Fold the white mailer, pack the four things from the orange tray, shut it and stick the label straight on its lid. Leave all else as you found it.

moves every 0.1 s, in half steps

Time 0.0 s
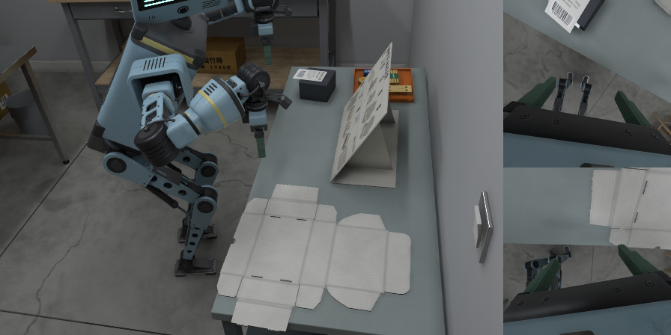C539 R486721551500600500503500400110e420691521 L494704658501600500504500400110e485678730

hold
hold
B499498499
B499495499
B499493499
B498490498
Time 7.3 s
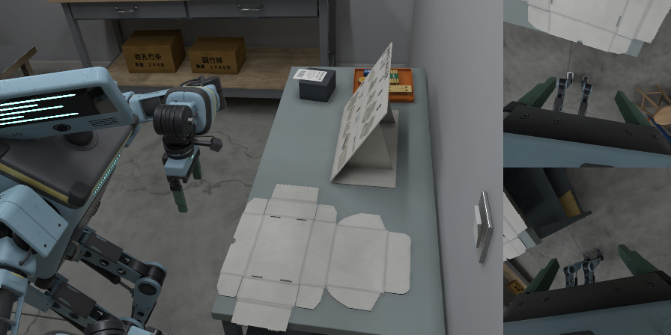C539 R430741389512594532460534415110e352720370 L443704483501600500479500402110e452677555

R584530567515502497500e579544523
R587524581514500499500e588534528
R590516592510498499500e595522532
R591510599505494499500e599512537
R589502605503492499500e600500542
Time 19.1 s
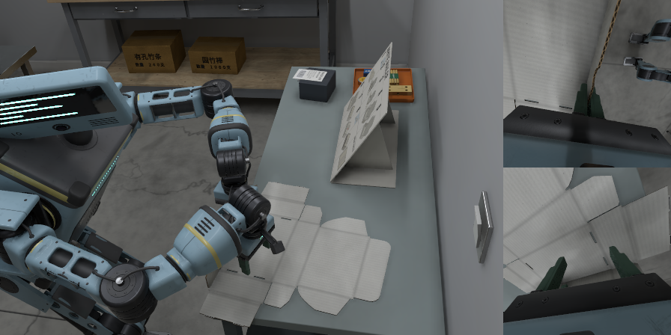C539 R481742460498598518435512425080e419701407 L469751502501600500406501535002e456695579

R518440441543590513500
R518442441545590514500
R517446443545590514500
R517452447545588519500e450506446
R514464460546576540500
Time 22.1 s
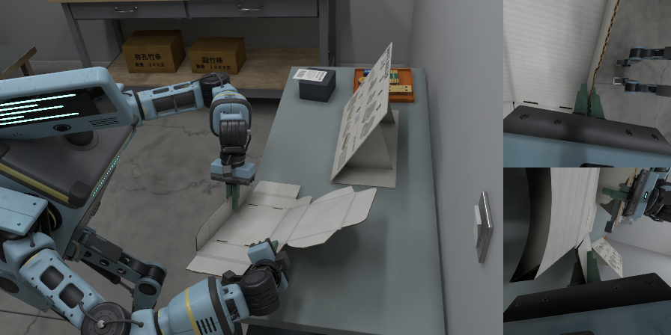C539 R493729460514539591466416542002e409715397 L464740506490595471406500534002e453698598

hold
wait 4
R499502497498498492500 L498502499500500500500
R498506496498494483500 L497504498503498499500
R496512495497490473500 L491508495505498499500
R493518496499486462500 L491512492510496499500
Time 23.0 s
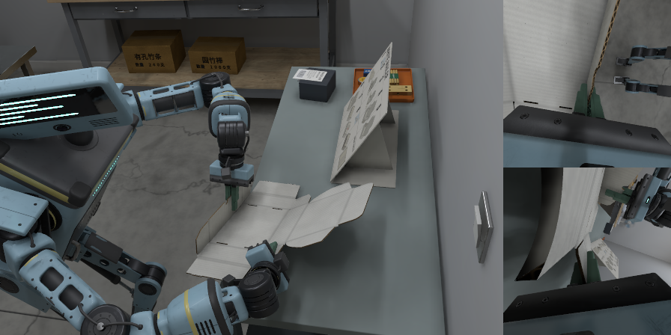C539 R493731460514539591456420541002e409717397 L464741506492596474406501533002e454697596

R489524496499484451500 L487518490513494498500
R487530495496482442500 L487520490514494496500e506488473
R484532495497482438500 L485520489514492496500
R483536497499482435500 L486522492515492497500
R485538498500486436500e472542496 L488522493516492496500
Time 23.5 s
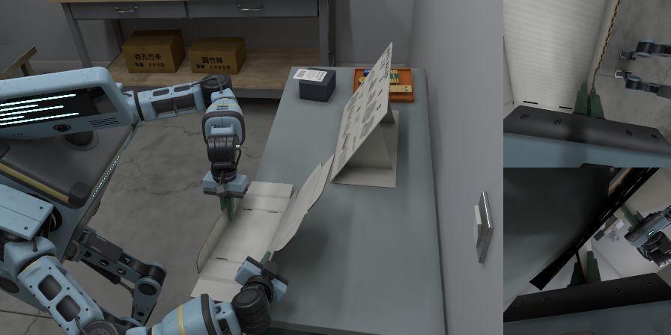C539 R489739459516531593417454530002e403727395 L460746503497599487404500527002e455695588

R485538498500488440500 L490520494516492496500
R487534499501490447500 L491518495513494498500
R488532500500494456500 L493516496510494499500
R493520500500496468500 L495512497507496500500
R496512500500498479500 L497506498505498499500
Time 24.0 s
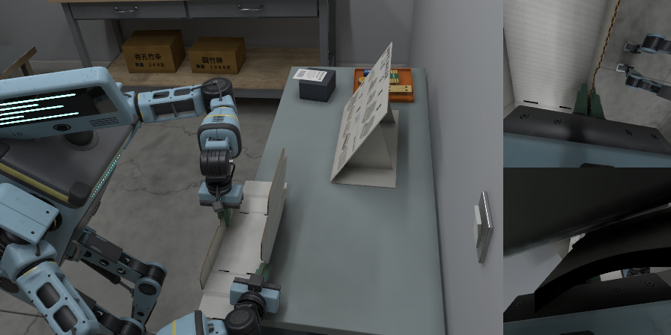C539 R485747460520522595403493522002e397737396 L458751501500600499402500522002e456695580

R498506499
L499500502502498501527
hold
L500500500499500502500
hold
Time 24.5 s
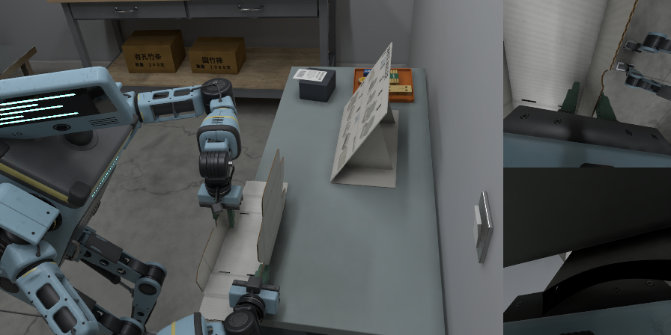C539 R485748459521521595403497522002e397738396 L458751501500600500402500521030e456695580

L500496500500500500510
L497470501
L494442506
L491424532497500501500
L485422561495500501508e488462565
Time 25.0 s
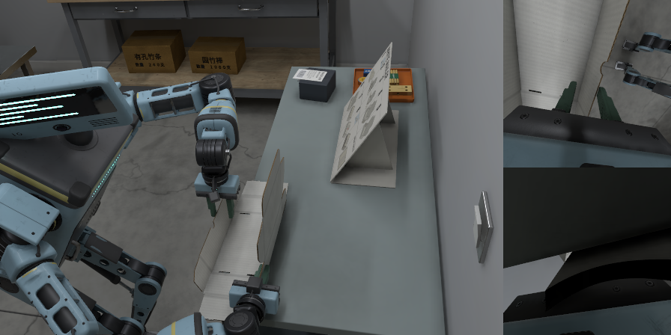C539 R485748459521521596403497522002e397738396 L457741504500600499402500521040e456690583

L471446585489500503500e478478605
L459478599481500505500e465506632
L457512598478500506500
L460538585484500504500
L475556555491500504500
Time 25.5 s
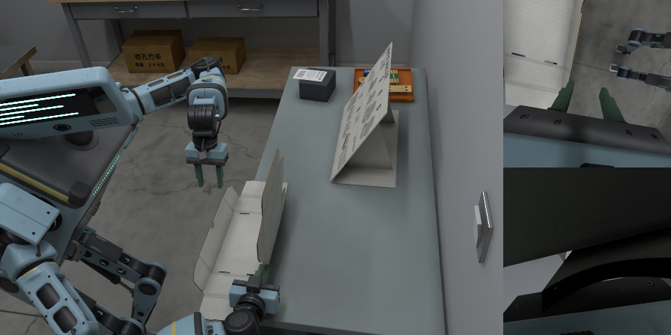C539 R485748460521521596403497522002e397738396 L447737529497599484402501521048e446692615

R500502500 L489560526
L498540508
L501514503
hold
L500500500
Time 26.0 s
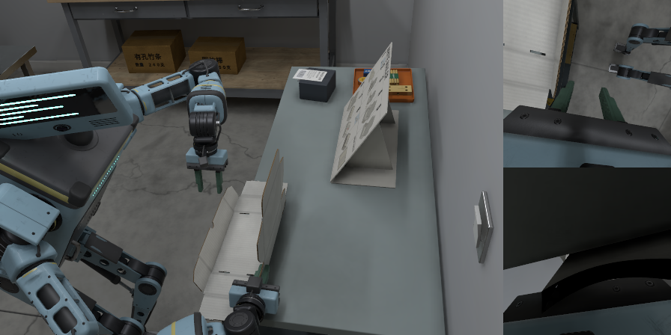C539 R485748460521521596403497522002e397738396 L446746532496598483402500521048e443697619

L503502499
R500502500 L516508500
R500504500 L531512499500502500500
L547514495e506502490
L558512492500500500503e509500484
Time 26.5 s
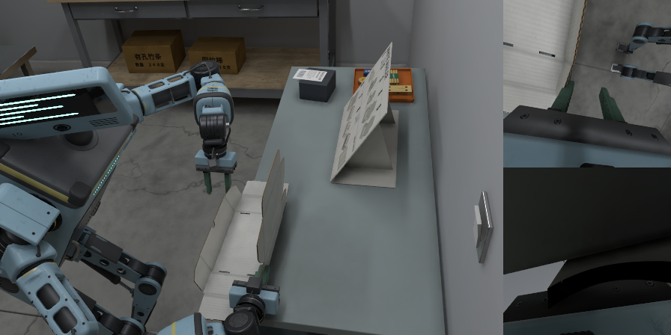C539 R485748459521521595403497522002e397738396 L454748531496598483402499522048e444698618

L561506482e515500474
R499500502499498497500 L556504470
L544504456
L532502445
L516500437
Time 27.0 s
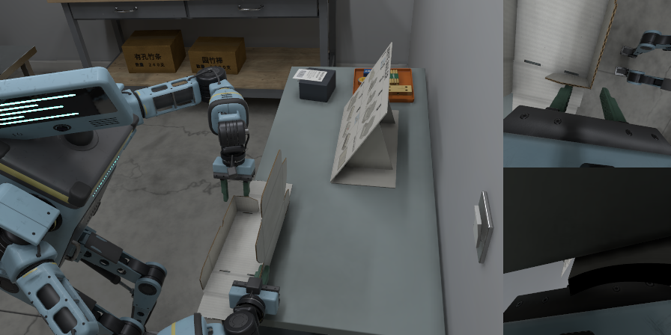C539 R485748459521521596402497522002e396738396 L466749521495598483402499522050e450699608

L500500436501500498488
L487500442504500498500
R499500506 L482500448509500496472e517486443
L481500461512500495500e513482445
L486498473510500494500e509486457
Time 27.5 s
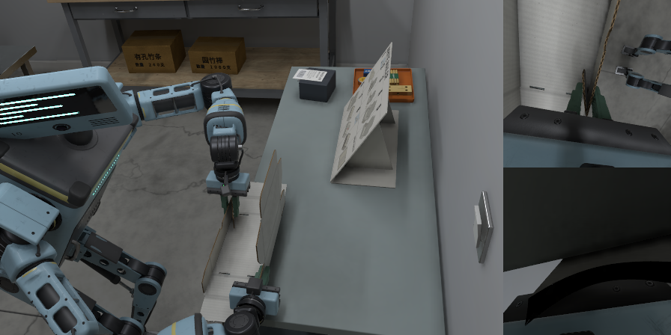C539 R485748459521521596402498522002e397738396 L462749508498600491402500522017e455696592

L492500486506500497500e505492475
L499496497503500499533
L511470502
L522442506497498501500
R500500500500500500500 L528426519493488496500
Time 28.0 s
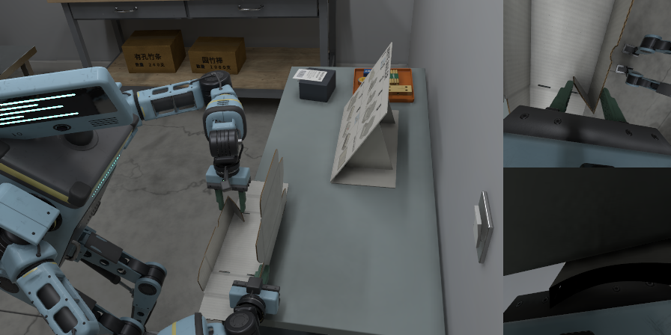C539 R485748460521521596402497522002e397738396 L464740508499600492402500520050e455693589

L534426533488474493460
L537446540478448487460
L541472540468424479460e472494583
L546490540465414477471e469502581
L549494540462414478500e469512574
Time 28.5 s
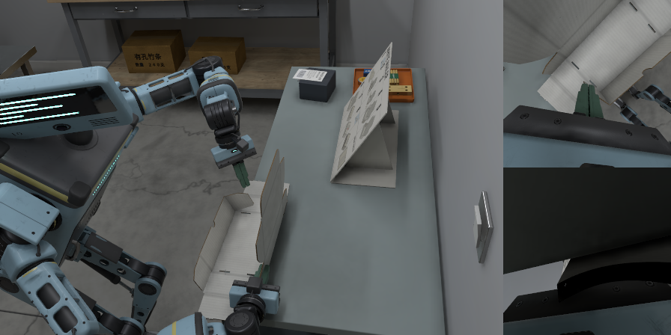C539 R485748460520521596402497522002e397738396 L476730519526593474410514459000e449689607

L558506536456416484500e471530562
L568516530450418490500e473540554
L576526525444420493500e477548540
L578532522443424495500e481554528
L566530518449434496500e487546518
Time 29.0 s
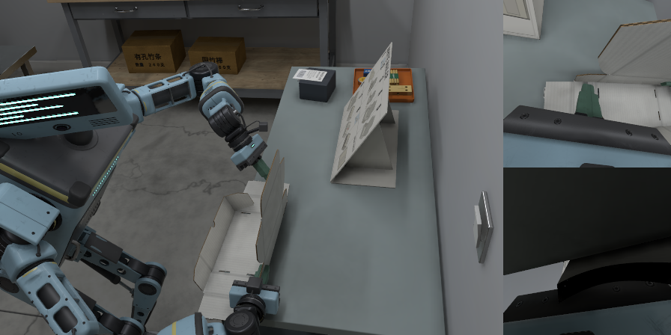C539 R485748460520521596402497522002e397738396 L495735526557574464462485409000e442700620

L553524512463450497500e494536506
L539526500480472498500
L534528490492490498500
L534536481
L534540481500500500500
